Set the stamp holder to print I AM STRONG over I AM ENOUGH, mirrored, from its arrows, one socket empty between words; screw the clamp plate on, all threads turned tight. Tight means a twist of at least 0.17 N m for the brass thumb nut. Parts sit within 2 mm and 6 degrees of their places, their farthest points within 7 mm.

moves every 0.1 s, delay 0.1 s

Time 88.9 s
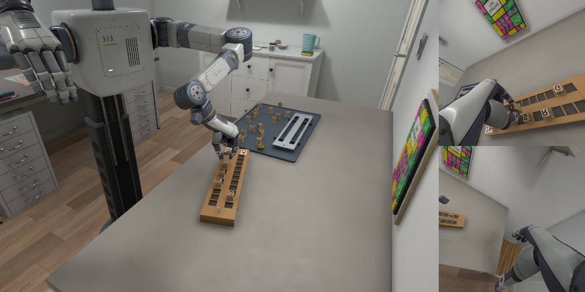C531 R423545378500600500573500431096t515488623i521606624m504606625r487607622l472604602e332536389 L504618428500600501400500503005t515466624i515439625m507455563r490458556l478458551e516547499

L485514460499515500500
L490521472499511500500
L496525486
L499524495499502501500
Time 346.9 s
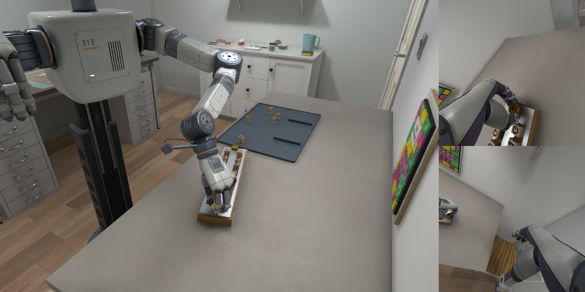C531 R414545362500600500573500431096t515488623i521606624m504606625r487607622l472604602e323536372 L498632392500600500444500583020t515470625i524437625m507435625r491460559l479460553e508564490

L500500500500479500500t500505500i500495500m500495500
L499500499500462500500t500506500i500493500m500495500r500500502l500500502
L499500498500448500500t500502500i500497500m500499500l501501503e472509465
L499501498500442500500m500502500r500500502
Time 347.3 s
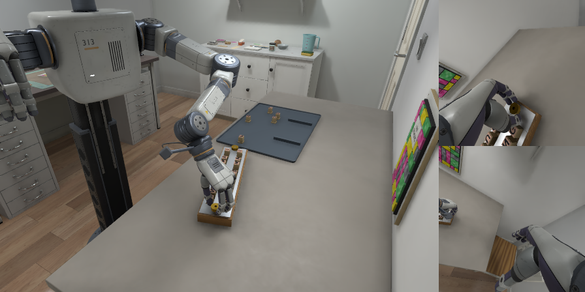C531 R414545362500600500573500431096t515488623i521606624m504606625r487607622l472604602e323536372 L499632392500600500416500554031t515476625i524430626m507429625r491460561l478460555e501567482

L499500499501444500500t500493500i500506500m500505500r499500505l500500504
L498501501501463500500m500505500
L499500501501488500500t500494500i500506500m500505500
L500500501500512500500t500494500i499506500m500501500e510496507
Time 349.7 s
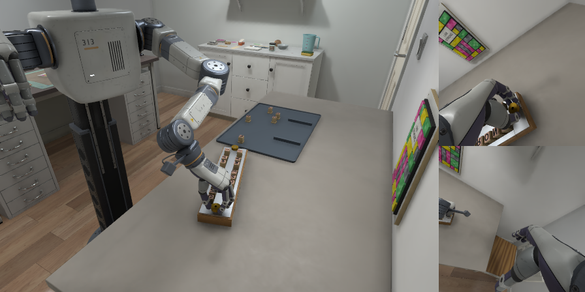C531 R414545362500600500573500431096t515488623i521606624m504606625r487607622l472604602e323536372 L498632391500600500409500541018t516469625i524437625m506434625r490460565l479461559e502567482

L501499501500547500500t500489497i499505499m500505499
L501500500499529500500t500497499i500501499m500502499r500500501l500500501
Lt500501500i500498500m500499500
L500500500500494500500t499503500i500496500m500496500l500500502e499498497
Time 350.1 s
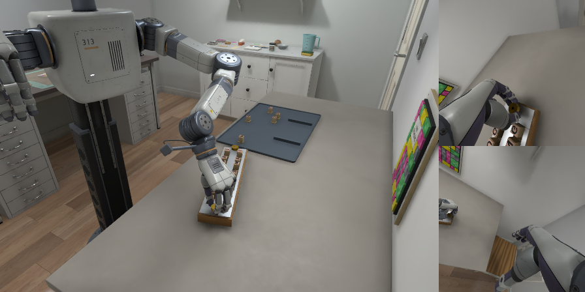C531 R414545362500600500573500431096t515488623i521606624m504606625r487607622l472604602e323536372 L498632392500600500444500583019t517469625i524437625m506434625r490460564l479461557e508565491

L500500500500479500500t499505500i500494500m500494500
L500500499500462500500t499507500i500495500m500494500r500500501
L500500498500448500500t499503500i500499500m500501500e472510465
L499500498500442500500r500500501
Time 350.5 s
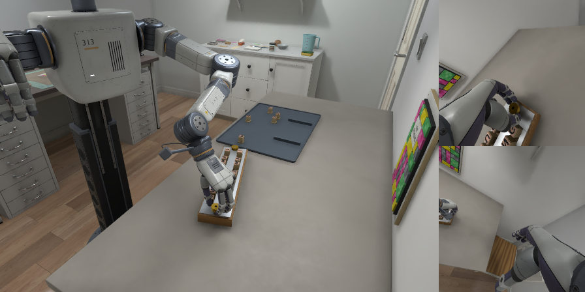C531 R414545362500600500573500431096t515488623i521606624m504606625r487607622l472604602e323536372 L499632392500600500416500554031t515475625i524431625m506428626r490460565l479461559e501567481

L499499499500444500500t500493500i500505500m500506500r500500501l500500501
L498500500501463500500m500506500e471503473
L499500501501487499500t500494500i500505500m500506500
L500500501500512499500t500495500i499500500m500501499
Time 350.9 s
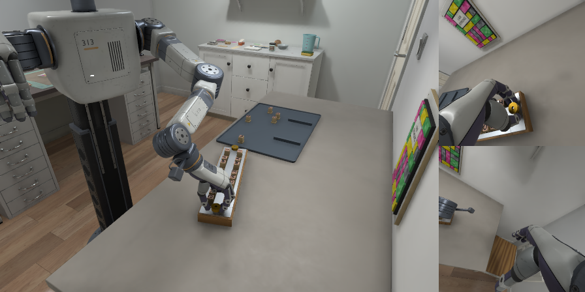C531 R413545361500600500573500431096t515488623i521606624m504606625r487607622l472604602e323536372 L498632391499600500400499493022t515470625i524435625m507432626r490460566l478461560e490569470

L501500501500531500500t500495498i499502499m500504498l501500499
L501500501500545500500t500490496i499504498m500506497r500499498l501500497e533492533
L501500501500553500500t500486495i499507498m499508497r500500497
L501500501500554500500r500500497l501500497
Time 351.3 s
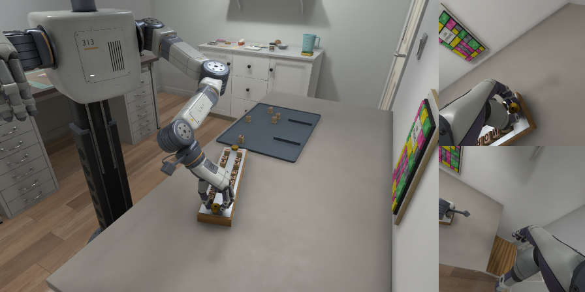C531 R414545362500600500573500431096t515488623i521606624m504606625r487607622l472604602e323536372 L498632392500600500409500541019t516469624i523436625m507434625r490460565l479461558e502567482

L501499501500548500500r500500497l501500498e523490530
L501499500499529500500m500506498r500500497l500500498
Lt499487496r500500497l500500498
Lt498487496r500500497l500500498
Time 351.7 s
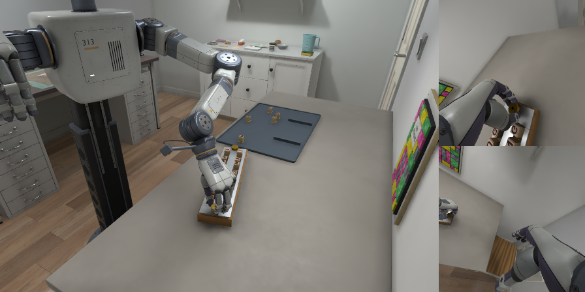C531 R414545362500600500573500431096t515488623i521606624m504606625r487607622l472604602e323536372 L498632392500600500444500583018t517468624i523437625m506434625r490460561l479461555e508564490

Lt498491498i500502500m500504499r500499497l500499498
Ll500499498
L501499500r500499498l500499498
Lr500499498
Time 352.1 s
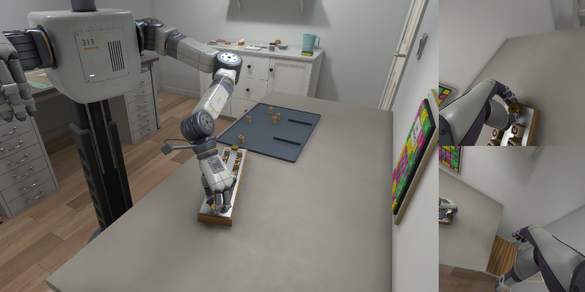C531 R414545362500600500573500431096t515488623i521606624m504606625r487607622l472604602e323536372 L498632392500600500444500583018t516469624i524437625m506434625r490459558l478459552e508564491

L502499499
hold
Lt498491497r499498499l500499499
L500499500
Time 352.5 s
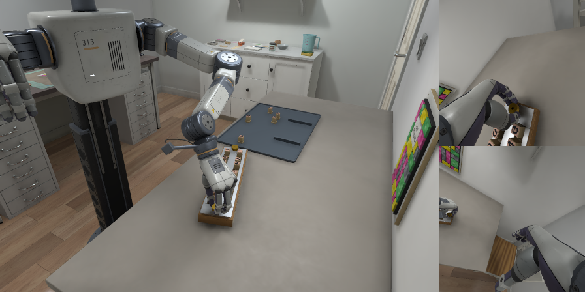C531 R414545362500600500573500431096t515488623i521606624m504606625r487607622l472604602e323536372 L499632392500600500444500583019t516469624i524437625m506434625r490458556l478459551e508564491

hold
L501499500500501500500t499495499i500501499m500503499
L502499500t501500500i500500501m500501500r500501500l500501501
L503499500500496500500t500502500i500498500m500498500
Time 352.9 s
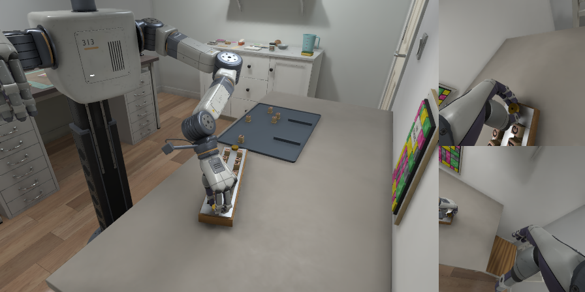C531 R414545362500600500573500431096t515488623i521606624m504606625r487607622l472604602e323536372 L499632392500600500445500583020t516470625i524436625m506434626r490457556l478458551e508564491

L502499500500486500500t500504500i500496500m500495500
L500501500501471500500t499506500i500494500m500494500r500501502l501500501e488504482
L499501499501455501500t499506500i500495500m500498500r500501504l501501504
L499501499500444500500t499501500i500499500m500502500l501501503
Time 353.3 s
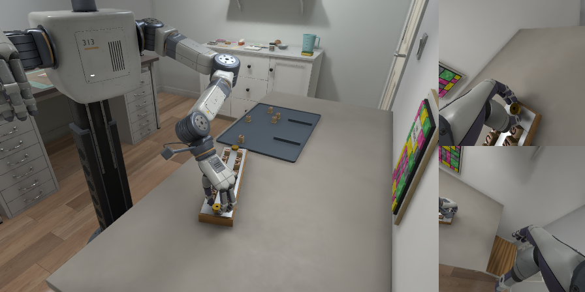C531 R414545362500600500573500431096t515488623i521606624m504606625r487607622l472604602e323537372 L500631392499600500416499555032t515476625i524431626m506429626r490459558l478460553e503566484

L498501499500440500500r500501506l501501506e460509456
L498500500501452499500t500493500i500505500m501506500r500501507l501501505
L498500500501475499500i500505500m501506500
L499501501500500500500t500494500i500505500m500506500l500500502
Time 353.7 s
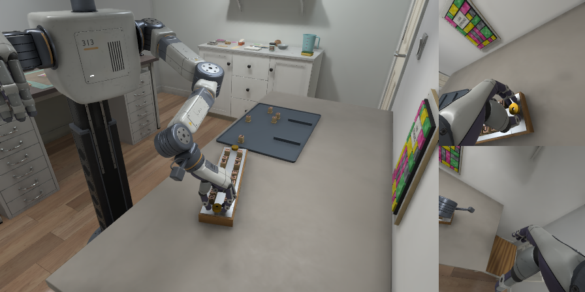C531 R413545361500600500573500431096t515488623i521606624m504606625r487607622l472604602e323537372 L499631391500600500400500492023t515472625i524434626m507433626r490460566l479461559e490569470

L500500501500522500500t500495500m500501499
L500500501500539500500t500495498i499503499m500504498r500500499
L500501500500551500500t500490496i499505498m500506497r500500497l500500498e535490537
L500500501500555500500t501486495i499507498m500508497l501500497
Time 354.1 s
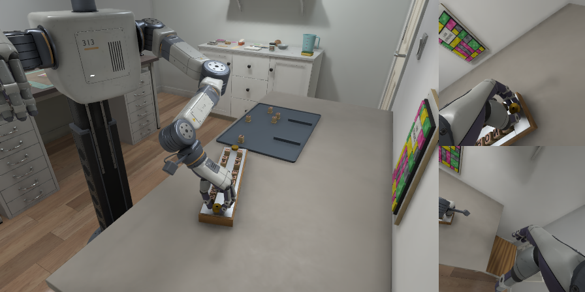C531 R414545362500600500573500431096t515488623i521606624m504606625r487607622l472604602e323537372 L499632391500600500409500541020t515470624i524436625m506435625r490460565l478461559e500567481

L500500501500552500500r500500497
L500499500500538500500t500493498i499503499m500504499r500500499l501500500
L500499500500520501500t500501500i499500500m500499500r500500502l500500502
L500500500500501501500t499503500i500498500m500497500r500500502e501497500
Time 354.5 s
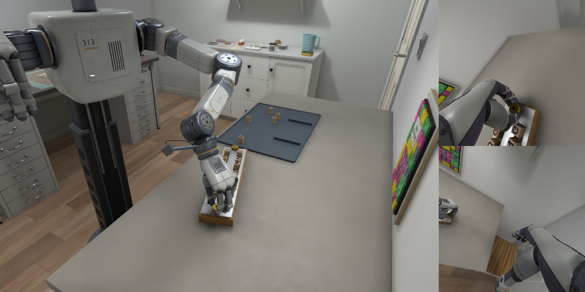C531 R414545362500600500573500431096t515488623i521606624m504606625r487607622l472604602e323536372 L499632392500600500444500583020t516470624i524436625m506435625r490460564l479461558e508565491

L500500500499486500500t499505500i500496500m500496500e496500493
L500500500500471500500i500496500m500496500
L500500499500455500500t500503500i500497500m500498500
L500500499500444500500t500500501i500499500m500501500r500500501e468509460
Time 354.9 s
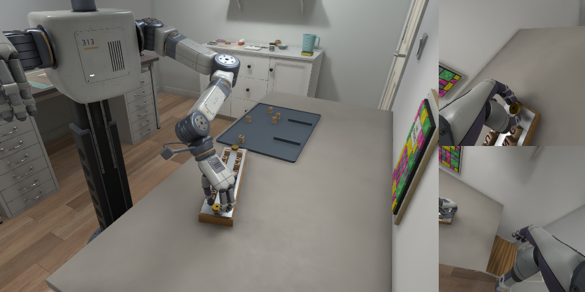C531 R414545362500600500573500431096t515488623i521606624m504606625r487607622l472604602e323536372 L500632392499600500416500555029t515475624i524432625m506430625r490460565l479461559e503567484

L499500498500440500500
L498500499501452499500t500495500i500505500m500505500
L498501501501474499500t500493500m500505500
L500500501500499500500t500493500i500505500m500502500
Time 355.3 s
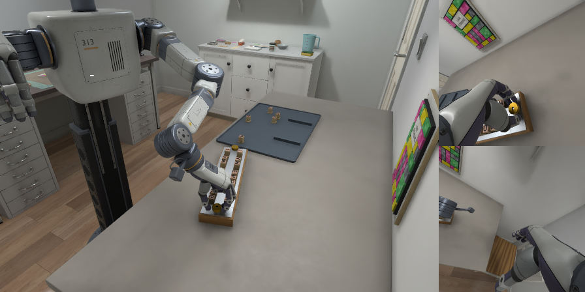C531 R413545361500600500573500431096t515488623i521606624m504606625r487607622l472604602e323536372 L499632391500600500400500493023t515471625i524434626m506433626r490460566l479461559e490570471

L501500501500521500500t500498500i499500500m500500499e517497515
L501500501500539500500t500495498i499503499m500504498
L501500501500551500500t500489496i499506498m500507498r500499498l500500498e535490535
L501500501500555500500t500485495i499508498m500508498r500500497l501500497
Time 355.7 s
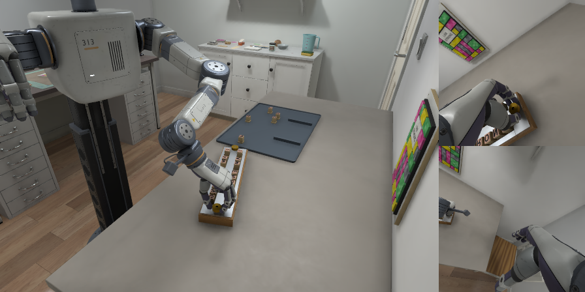C531 R414545362500600500573500431096t515488623i521606624m504606625r487607622l472604602e323536372 L499632391500600500409500541020t516471625i523435625m506435625r490460565l479461559e500567481

L500499501500552500500m500506498r500500497
L500499501500539500500t500493498i500503499m500503499r500500499l501500500e518491525
L501499500499521500500t500501500i500500499m500499500r500500502l500500502
L500499499499501501500t500503500i500498500m500498500
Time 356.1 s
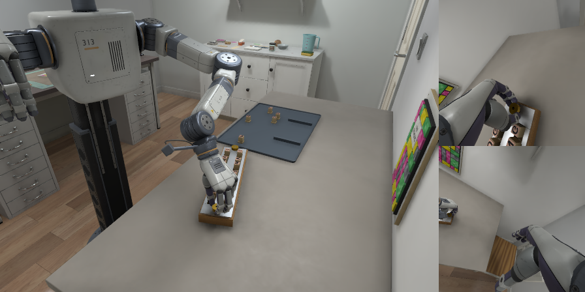C531 R414545362500600500573500431096t515488623i521606624m504606625r487607622l472604602e323536372 L499632392500600500444500583021t516471624i524435625m506435625r490460563l479461557e508564491

L500499499500486501500t499505500i500496500m500495500
L500500500500471500500i500496500
L500501500500455500500t500503500m500498500e478508470
L500501499500444500500t499500500i500501500m500501500r500500501l500500501
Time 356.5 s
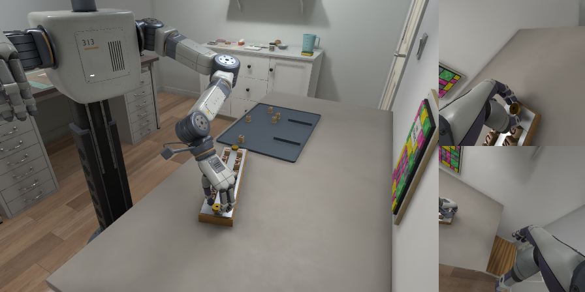C531 R414545362500600500573500431096t515488623i521606624m504606625r487607622l472604602e323536372 L500632392499600500416499555030t516475624i524431625m506430625r490460565l479461558e503567484

L499499498500440499500t500499500i500501500
L498500499501452499500t500494500i500504500m500505500e463506463
L498500500501474500500i500504500m500505500
L501500501501499500500t500495500m500505500
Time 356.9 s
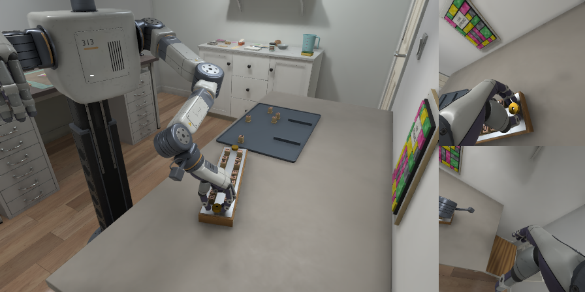C531 R413545361500600500573500431096t515488623i521606624m504606625r487607622l472604602e323537372 L499632391500600500400500492023t516471624i524434625m507433626r490460566l479461559e490569471

L501500501500522500500t499496500i500504500m500500499
L501500501500539500500t500498499i500501500m500502499e529495528
L500500501500551500500t500492497i499502499m500504498r500500499l500500499
L500500501500555500500t500487496i499504499m499507498r500500497l501500497e533489538
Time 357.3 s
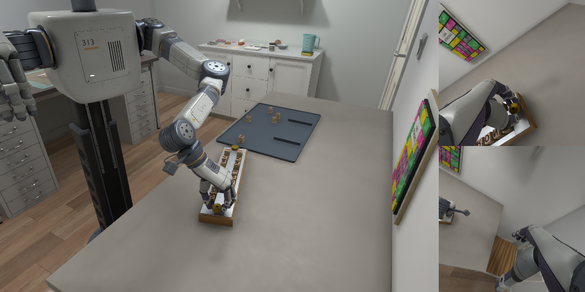C531 R414545362500600500573500431096t515488623i521606624m504606625r487607622l472604602e323536372 L499632391500600500409500541021t516471624i524436625m507435625r490460566l479461559e500568481

L501500501500552500500t500486496i499505499
L501500501499538500500r500500497l501499497
L501500501499519500500m500506498r500500497
L501500500i499505498r500500497l500500498
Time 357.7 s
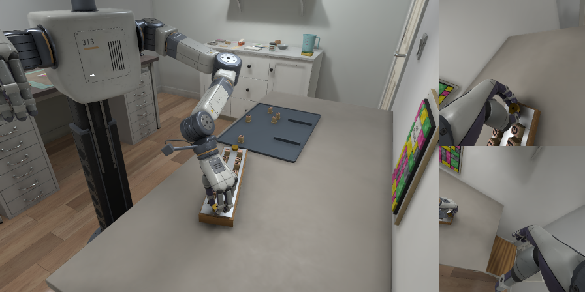C531 R414545362500600500573500431096t515488623i521606624m504606625r487607622l472604602e323536372 L499632392500600500444500583019t516469624i523436625m506435625r490460562l479460555e508565491

Lt499490497r500500497l500500498
Lt499492498i500503499m500505499r500500497l500500498
Lt499496499i500501500m500502499r500500499l500500499
L501500500500501500500t500499500i500500501m500499500r500500502l500500501
L501500500500496500500t500502500i500498500m500498500r500500502
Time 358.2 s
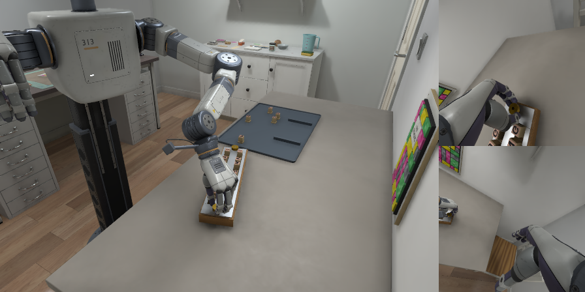C531 R414545362500600500573500431096t515488623i521606624m504606625r487607622l472604602e323536372 L499632392500600500444500583020t516470624i523436625m506435625r491460559l479460553e508565491

L501500500500486500500t500503500i500496500m500496500e496500493
L500501500500471501500t500503500i500496500m500496500
L499500499500455500500e478507470
L499500498500444500500i500501500m500501500r500500501l500500501
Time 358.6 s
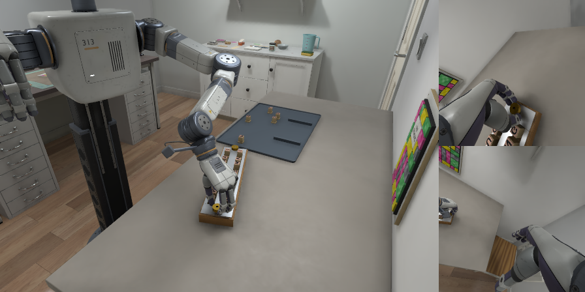C531 R414545362500600500573500431096t515488623i521606624m504606625r487607622l472604602e323536372 L500632392499600500422499563027t516474624i523432625m506431625r491460560l479460554e503567484

L498499498500440500500t499500500i500501500r500500502l500500502
L498501500501453500500t499495500i500505500m500505500r499500505l500501505e464505464
L498500500501475499500i500505500m500505500
L500499500501500499500t499495500i500505500m500505500
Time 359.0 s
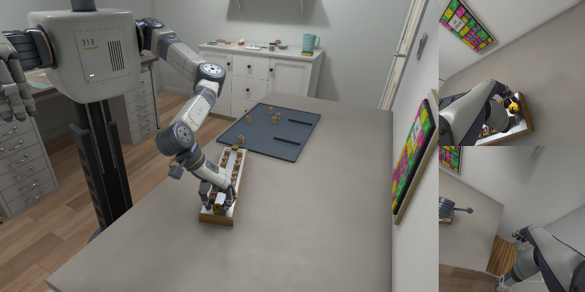C531 R413545362500600500573500431096t515488623i521606624m504606625r487607622l472604602e323536372 L499632391500600500400500494023t516472624i523435626m506433625r490460564l478461558e490569471

L500500501500522500500t499496500i500501500m500500499
L500500501500539500500t500496499i500503499m500503499
L500500501500551500500t500490497i499505498m500505498r500499498l501499498e536491538
L501500501500554500500t501486495i499508497m500508497r500500497
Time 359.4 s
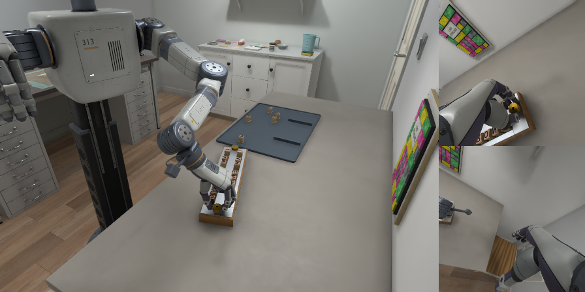C531 R414545362500600500573500431096t515488623i521606624m504606625r487607622l472604602e323536372 L499632391500600500405500531020t516470625i524436626m506434626r490460566l478461559e500568480

L501500501500553501500i499507498l501499497
L501499501500539501500t500493498i500503499m500503499r500500499l500501500e518492525
L501499500499520500500t499501500i500499500m500499500r500500502l500500502
L500499500499501500500t499503500i500497500m500497500r500500502l500500502
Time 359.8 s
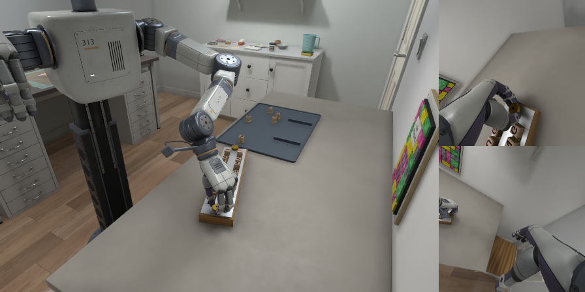C531 R414545362500600500573500431096t515488623i521606624m504606625r487607622l472604602e323537372 L500632392500600501443499582019t517469624i524437625m506435625r490460563l479461557e508565491

L500499500500487500500t499504500i500496500m500495500l500500501
L500500499500471500500t499506500i500494500m500494500
L499501499500454500500i500496500m500498500r500500501e477508469
L499501499500444500500t499501500i500499500m500502500
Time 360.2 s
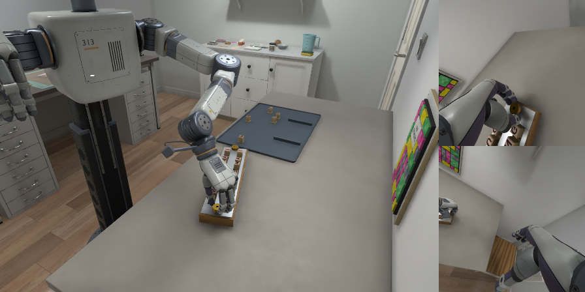C531 R414545362500600500573500431096t515488623i521606624m504606625r487607622l472604602e323536372 L500632392500600500422500563030t516475624i524431625m506429625r490460565l478461559e503567484

L499500498500440500500l501500501e460507456
L499500499501453500500t500494500i500504500m500505500
L499499500501475499500t500495500i500504500m500505500
L500500501500500499500t500495500i500505500m501500500
